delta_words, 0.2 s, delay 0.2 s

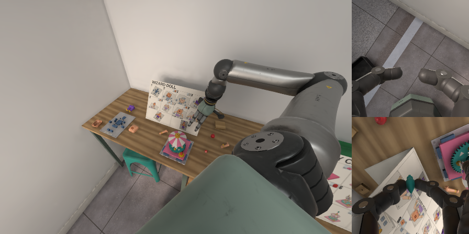R 152 500 466, -8 99 14, -71 4 -70, 8, tips 0 -13 144, 23 78 145, 0 12 146, -23 84 143. L -608 606 -273, -45 89 -2, -5 0 100, 20, tips 0 20 129, 23 -103 129, 0 -18 130, -23 -103 129. Base. Head -38 46. Camera 678, 0 72 69, 100 0 0

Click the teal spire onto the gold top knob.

R left 13 up 3 near 4 tipnear 1 close 8t500525486i500500500m500462475r500504497 L right 0 tipaway 0 open 1t500501500i500500501m500500500r500500500 B500500500 E501500
